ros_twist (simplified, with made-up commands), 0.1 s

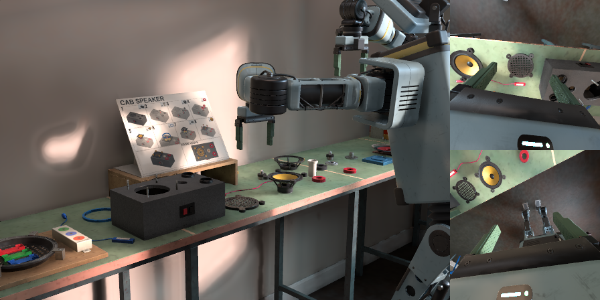R 363 47 441, 0 0 -100, 0 -100 0, 110. L 381 432 227, 0 1 -100, -5 100 1, 110. Base. Camera -994 1382 576, 83 -51 -22, -52 -85 0

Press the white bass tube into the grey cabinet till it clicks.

right_twist: {linear: {x: 0.039, y: -0.070, z: -0.060}, angular: {x: 0.00, y: 0.00, z: -0.09}}
right_gripper: {position: 0.070}
left_twist: {linear: {x: 0.007, y: -0.109, z: -0.019}, angular: {x: 0.01, y: 0.00, z: -0.35}}
left_gripper: {position: 0.070}
cmd_vel: {linear: {x: 0.000, y: 0.000}, angular: {z: 0.00}}
